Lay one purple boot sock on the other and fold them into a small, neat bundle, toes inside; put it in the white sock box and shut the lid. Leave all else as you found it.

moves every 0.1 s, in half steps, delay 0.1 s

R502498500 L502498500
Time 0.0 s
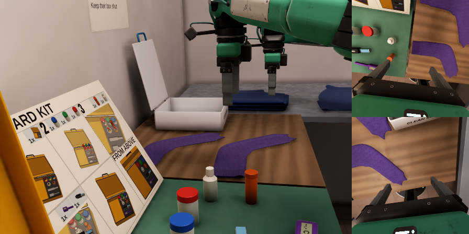C516 R578566538500600501528499596110e604520627 L530548450500600500529500596110e566506365

B499505499
B497517498
B495532496
B493545495
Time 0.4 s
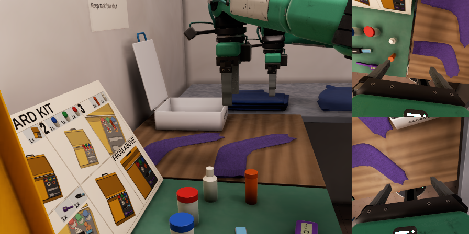C516 R577566531500600500529500596110e604520620 L528548443500600500530500595110e564506359

R500498490 B492552494
B492554494
B492551494
B493542495
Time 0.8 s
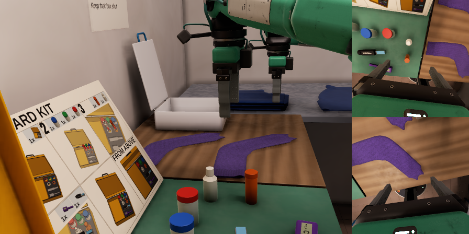C516 R574566508501600501531499595110e603520599 L524548421500600500532500595110e559506338

B495528496
B498513498
hold
hold
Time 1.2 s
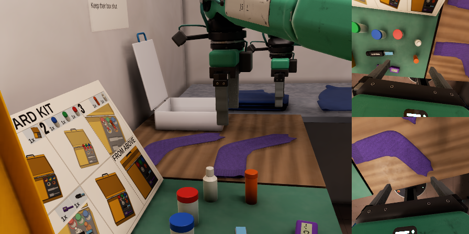C516 R574566504501600501531499595110e603520592 L523548417500600500532500595110e556506332

hold
hold
hold
hold
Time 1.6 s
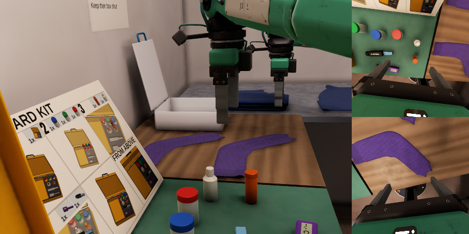C516 R574566504501600501531499595110e603520592 L523548417500600500532500595110e557506331

hold
R494502508500506500500 L498500514
R484504512500514500482 L492504530500500500484
R468508522500526500500 L481508552
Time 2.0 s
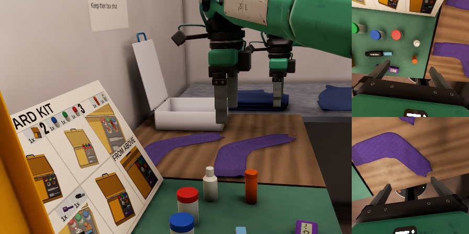C516 R572566505501600501536499593098e603520592 L522549420500600500532500595105e555506334

R452512531500536502478 L473512574500498500475
R441514537498542502500 L469514588
R437514541498548502484 L467516596500498502487e449488585
R437514541500548502500 L465516597e453490589
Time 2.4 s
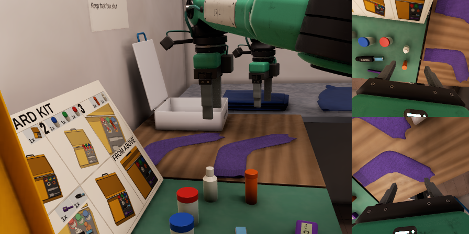C516 R560569512500600500563500578060e605522594 L515552438500600500531500595067e544503350

R437514539500548502484 L465514597502498500486e455496595
R435516539500548500500 L465516595e461500595
R435516539500548502485 L463518595502500502487
R437520537500544502500 L459524587500500502500
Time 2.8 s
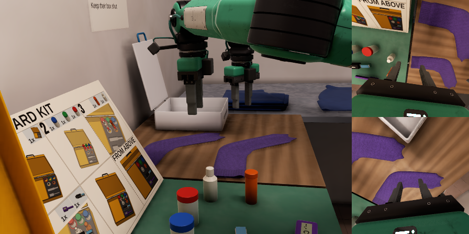C516 R543574522500600500589500546029e604524593 L505557461500600500530500595040e536503370

R441524535500536502500 L455530573500498502496
R448534531500524502500e490512492 L445544549
R454542529500514502500 L436558529502500500497
R462546525500506502500 L430566515e487536548
